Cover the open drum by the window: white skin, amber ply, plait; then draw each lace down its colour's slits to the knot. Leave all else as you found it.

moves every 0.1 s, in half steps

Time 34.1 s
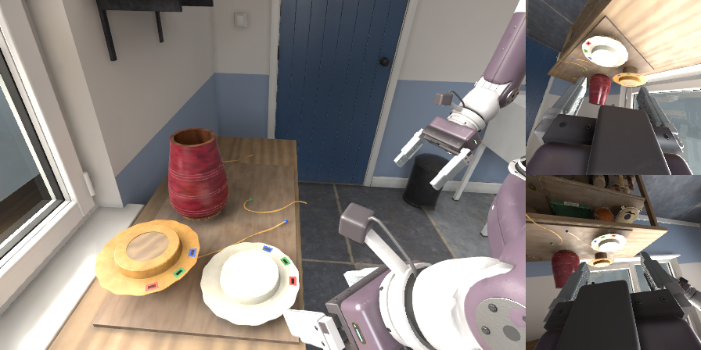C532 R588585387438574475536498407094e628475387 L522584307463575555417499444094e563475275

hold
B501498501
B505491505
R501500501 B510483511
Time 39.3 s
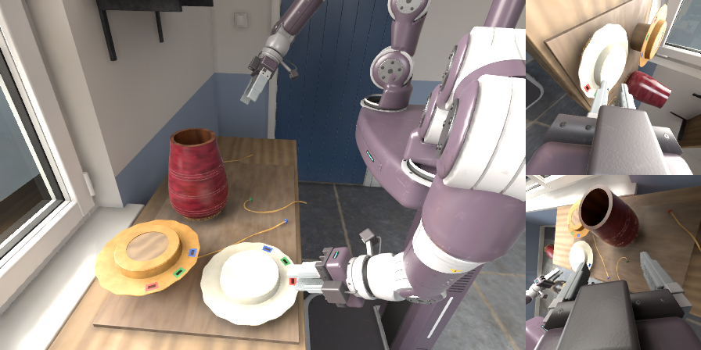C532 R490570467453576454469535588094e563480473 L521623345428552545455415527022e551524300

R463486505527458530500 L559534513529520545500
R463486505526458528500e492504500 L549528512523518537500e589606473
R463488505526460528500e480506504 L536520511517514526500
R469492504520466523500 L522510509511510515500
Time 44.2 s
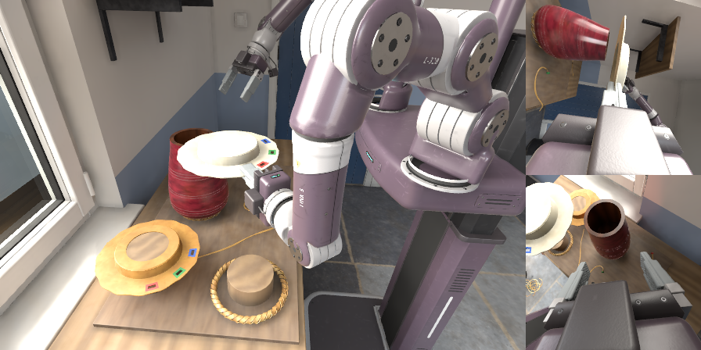C532 R480567468452574454431500572094e558482473 L492578381452501588500400500001e526510329

L423486592501494501500
L424502593
L427514593500500500500
L430524593500502500500
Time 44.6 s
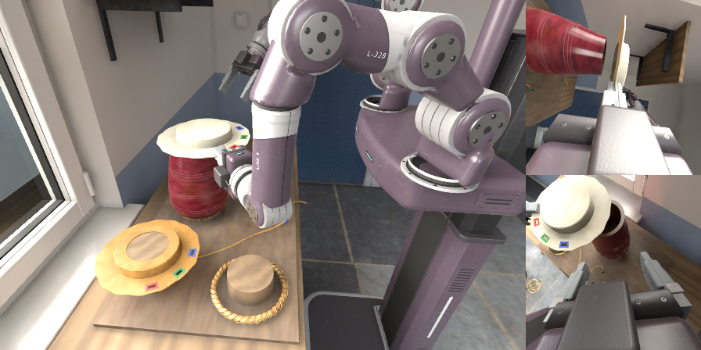C532 R480567468452574454431500572094e558482473 L475579402451500587500400500001e517511350

L432526590500504500500
L446520572
L463512550
L483506525499500501500
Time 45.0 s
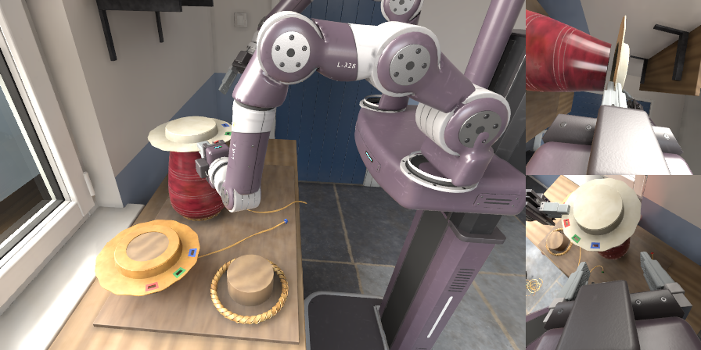C532 R480567469452574454431500572094e558482473 L464583416453500588500400500001e512517363

L496502507
hold
hold
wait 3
L503498497
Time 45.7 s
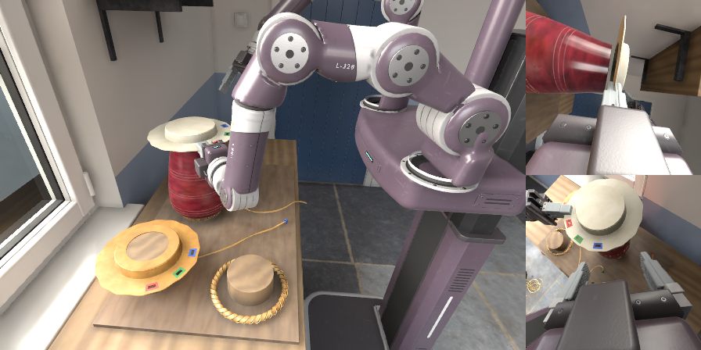C532 R480567469452574454431500572094e558482473 L464583416453501588500400501001e512518364

hold
hold
hold
L503508503503500500500
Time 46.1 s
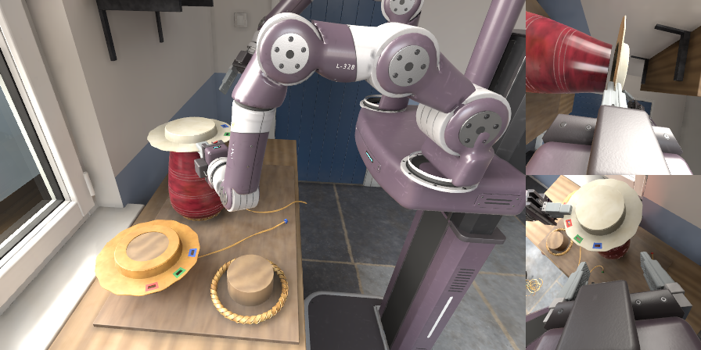C532 R480567469452574454431500572094e558482473 L464584416453500588500400501001e512518364

L505516507
L503520506
L503518503
L503518500
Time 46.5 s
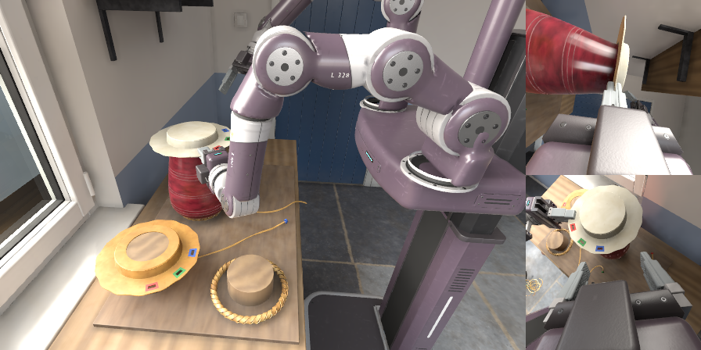C532 R480567469452574454431500572094e558482473 L464588417453500588500400500001e511522365

L503518500
L503516500
L503516500
hold
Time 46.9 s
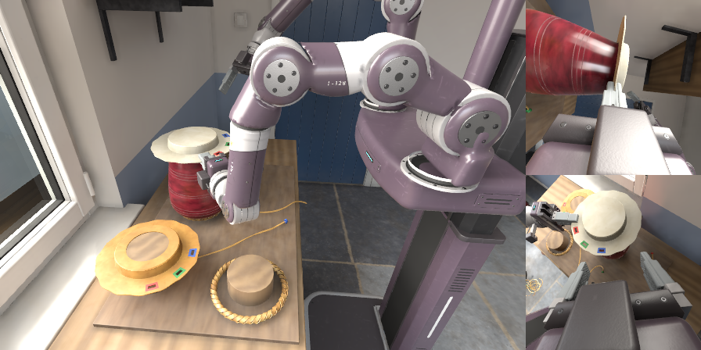C532 R480567469452574454431500572094e558482473 L464592417453500588500400500001e510526365

L501500499501500501515
hold
hold
hold
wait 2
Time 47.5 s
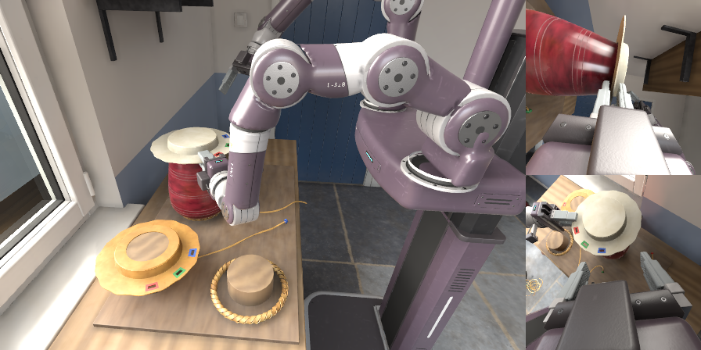C532 R480567469452574454431500572094e558482473 L464592417453499588500400499016e510527365

L514498478
L527500452
L529504432499500499500
L524510419497502497506
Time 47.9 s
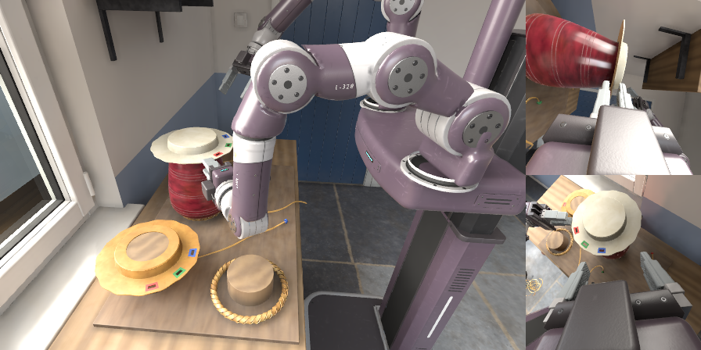C532 R480567469452574454431500572094e558482473 L468593408453500588500400500016e510526357

L509522406494502497500
L495536398491502495500
L490540394491502495500
L490540394488502495500
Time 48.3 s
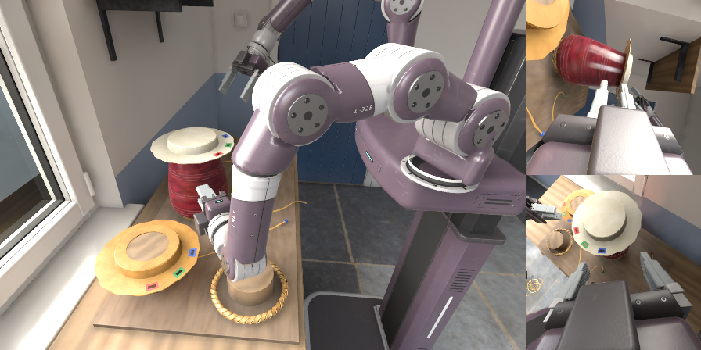C532 R480567468452574454431500572094e558482473 L468601384455507589496400506022e513531340

L490540394488500495500
L489542393488500495500
L489542393488500495500
L487540394488500495500
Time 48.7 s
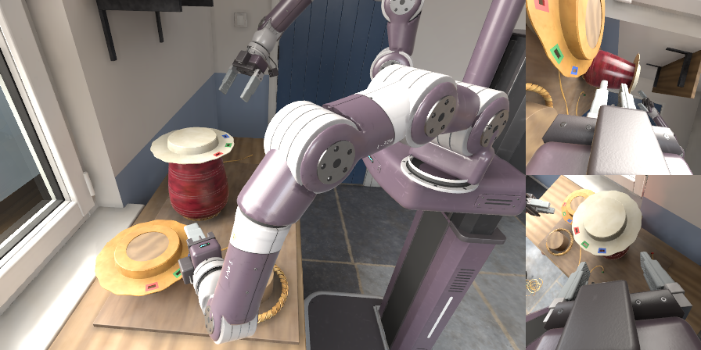C532 R480567468452574454431500572094e558482473 L465610360456516588493401514022e517539325

L488540397488500495500
L491538403488500495500
L493530424491500495500
L496520448494500497500
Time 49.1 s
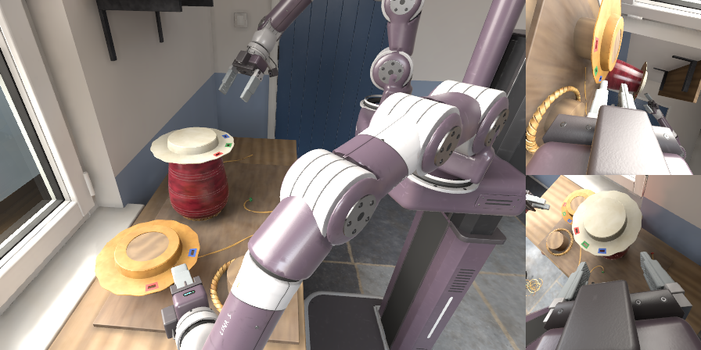C532 R480567468452574454431500572094e558482473 L463618341457523587489403521022e522550316

L497510473
hold
hold
L501496501
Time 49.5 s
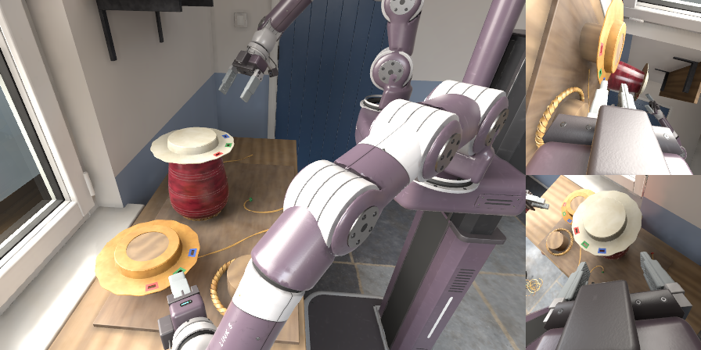C532 R480567468452574454431500572094e558482473 L463619339457524587489403522022e523553315

hold
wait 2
L500496503
hold
hold
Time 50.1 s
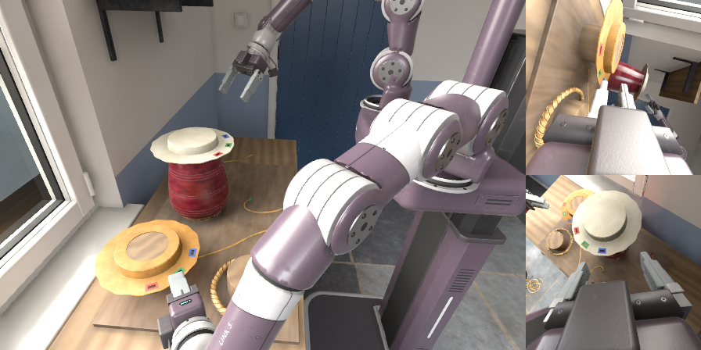C532 R480567468452574454431500572094e558482473 L462619339457524587489403522022e523552315

hold
L497510506503494503500
L491522510509488505500
L486532512513486509500
L485536514515482511500
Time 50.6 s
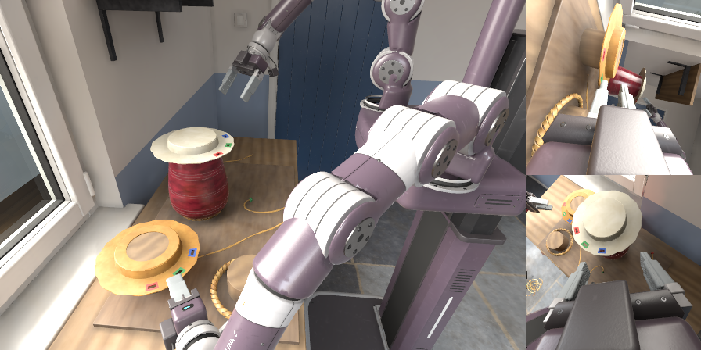C532 R480567468452574454431500572094e558482473 L460623341451517585492402515022e524560317

L482538516516482509500
L481534518513482509500
L481524521509486508500
L481514524506492505500
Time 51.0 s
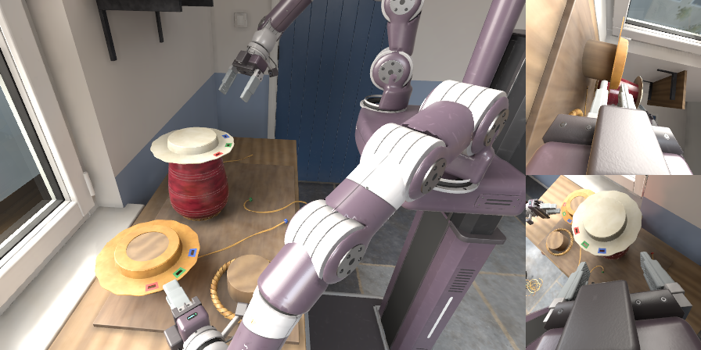C532 R480567468452574454431500572094e558482473 L457630344441507580496400505022e525572321

L482506526
L483502525
L484500523500498500500
L486498522
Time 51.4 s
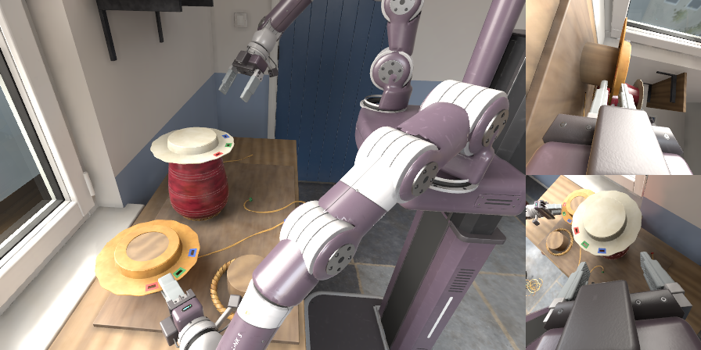C532 R480567468452574454431500572094e558482473 L452632350439504579498400503022e524575325

L492498515
hold
hold
L503498500500500500478
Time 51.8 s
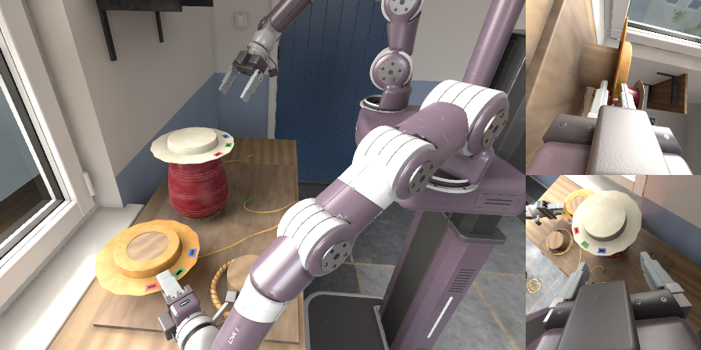C532 R480567468452574454431500572094e558482473 L450632352439504579498400503022e523575327

hold
hold
L501500501
hold
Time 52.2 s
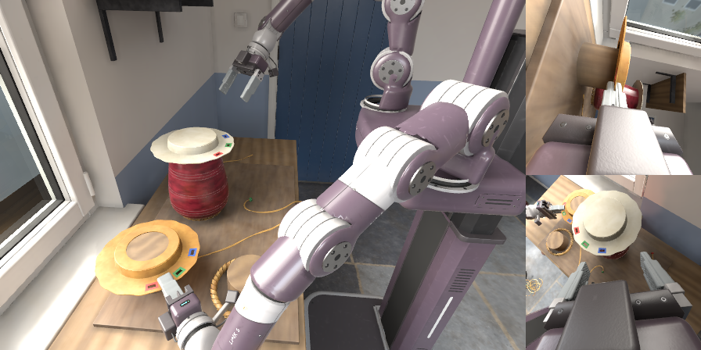C532 R480567468452574454431500572094e558482473 L451631352439503579499400502002e523576327

hold
L501474501500500500500
L501448501501498501500
L500428508501492501500
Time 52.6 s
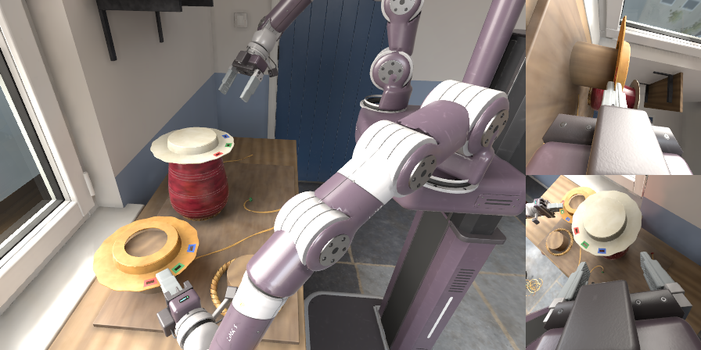C532 R480567468452574454431500572094e558482473 L450626352438501578499400501001e521570325

L500418518501484501500
L496402534501470501500
L495392547501456501500
L497390554500450500500
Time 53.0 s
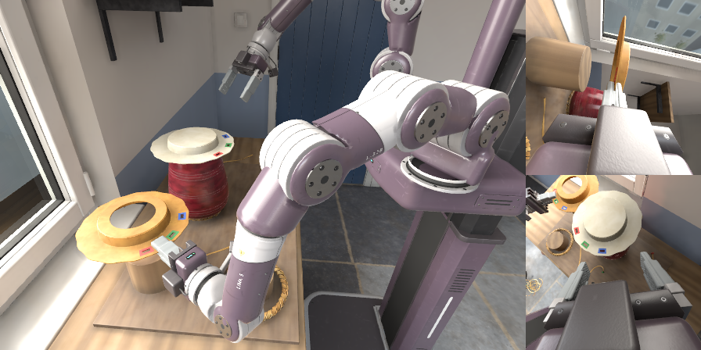C532 R480567468452574454431500572094e558482473 L449607358422500562500400500001e515542331

Re499502501 L500392557500450500500e481374596
L508398566499454501500
L517410577499462501500
L529428591499472501500
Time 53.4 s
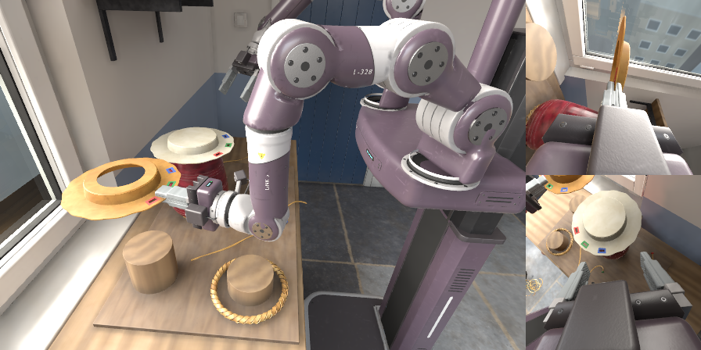C532 R480567468452574454431500572094e558482473 L450587370406501534499400500001e514517354

L539444600500482503500
L545462608500492503500
L548478614
L551490616501504501500
